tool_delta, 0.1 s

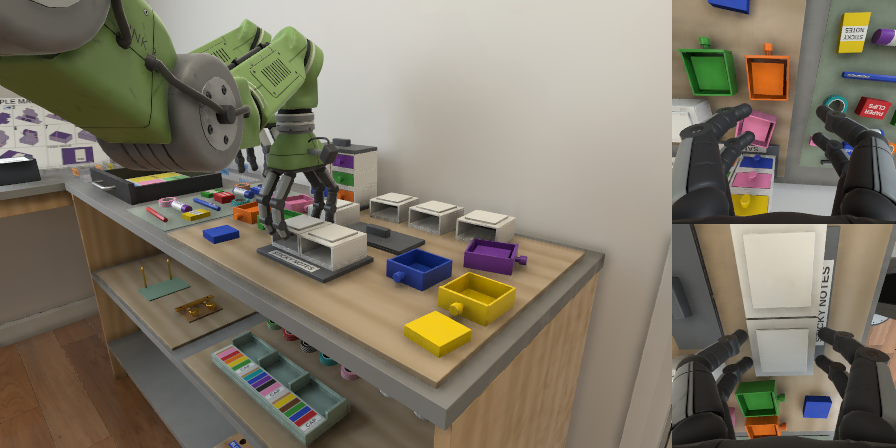R -64 213 656, 0 100 0, -72 0 -69, 79, tips 18 -48 147, 18 46 147, -18 47 147, -18 -47 147. L -172 165 902, 0 100 0, -74 0 67, 71, tips 18 43 147, 18 -44 147, -18 -44 147, -18 44 147. Base. Camera 275, -1 32 95, 100 2 0

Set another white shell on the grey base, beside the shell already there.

R500499497500500500503t500499500i500502500m500502500r500499500 L500500500500500500501t500500500i500500500m500500500r500500500 B500500500
